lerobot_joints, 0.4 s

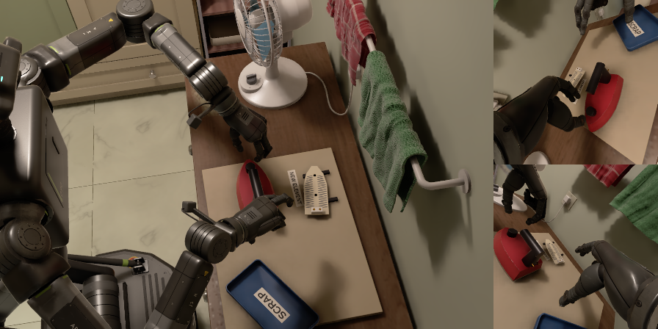R joints 45 50 -37 117 50 -56 20, 524 -166 162, 33 19 -92, 79 47 38, 96, tips 15 -12 123, 24 105 124, 6 106 125, -10 40 66, -22 39 60. L joints 90 35 -88 100 70 -58 30, 520 53 138, 0 0 -100, -77 64 0, 37, tips 15 -21 125, 24 -72 125, 6 -73 125, -10 -40 66, -22 -39 60. Torso joints 285. Camera 421 -836 1343, 6 58 -82, 98 -19 -6
{"right_j1.pos": 45.0, "right_j2.pos": 49.7, "right_j3.pos": -37.0, "right_j4.pos": 116.9, "right_j5.pos": 49.7, "right_j6.pos": -56.4, "right_j7.pos": 20.0, "right_grip.pos": 100, "right_thumb_x.pos": 15.1, "right_thumb_y.pos": -12.3, "right_thumb_z.pos": 123.0, "right_index_x.pos": 23.7, "right_index_y.pos": 105.4, "right_index_z.pos": 124.3, "right_middle_x.pos": 6.1, "right_middle_y.pos": 106.3, "right_middle_z.pos": 125.3, "right_ring_x.pos": -9.8, "right_ring_y.pos": 40.1, "right_ring_z.pos": 66.5, "right_little_x.pos": -21.6, "right_little_y.pos": 39.4, "right_little_z.pos": 59.6, "left_j1.pos": 89.5, "left_j2.pos": 35.5, "left_j3.pos": -87.7, "left_j4.pos": 100.5, "left_j5.pos": 70.0, "left_j6.pos": -57.9, "left_j7.pos": 29.9, "left_grip.pos": 39, "left_thumb_x.pos": 14.7, "left_thumb_y.pos": -20.6, "left_thumb_z.pos": 124.6, "left_index_x.pos": 23.5, "left_index_y.pos": -72.5, "left_index_z.pos": 125.2, "left_middle_x.pos": 6.5, "left_middle_y.pos": -72.9, "left_middle_z.pos": 125.3, "left_ring_x.pos": -9.7, "left_ring_y.pos": -40.4, "left_ring_z.pos": 66.1, "left_little_x.pos": -21.5, "left_little_y.pos": -38.8, "left_little_z.pos": 59.8, "t1.pos": 285.2}

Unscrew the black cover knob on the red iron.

{"right_j1.pos": 45.0, "right_j2.pos": 49.7, "right_j3.pos": -37.0, "right_j4.pos": 116.9, "right_j5.pos": 49.8, "right_j6.pos": -56.5, "right_j7.pos": 20.0, "right_grip.pos": 100, "right_thumb_x.pos": 14.9, "right_thumb_y.pos": -12.0, "right_thumb_z.pos": 123.1, "right_index_x.pos": 23.1, "right_index_y.pos": 105.6, "right_index_z.pos": 124.3, "right_middle_x.pos": 6.0, "right_middle_y.pos": 106.3, "right_middle_z.pos": 125.3, "right_ring_x.pos": -9.7, "right_ring_y.pos": 40.1, "right_ring_z.pos": 66.6, "right_little_x.pos": -21.4, "right_little_y.pos": 39.5, "right_little_z.pos": 59.5, "left_j1.pos": 85.0, "left_j2.pos": 35.5, "left_j3.pos": -90.0, "left_j4.pos": 100.3, "left_j5.pos": 64.5, "left_j6.pos": -53.9, "left_j7.pos": 31.6, "left_grip.pos": 37, "left_thumb_x.pos": 14.7, "left_thumb_y.pos": -22.4, "left_thumb_z.pos": 124.6, "left_index_x.pos": 23.6, "left_index_y.pos": -71.5, "left_index_z.pos": 125.2, "left_middle_x.pos": 6.5, "left_middle_y.pos": -71.5, "left_middle_z.pos": 125.3, "left_ring_x.pos": -9.7, "left_ring_y.pos": -40.4, "left_ring_z.pos": 66.2, "left_little_x.pos": -21.3, "left_little_y.pos": -38.8, "left_little_z.pos": 59.8, "t1.pos": 284.9}
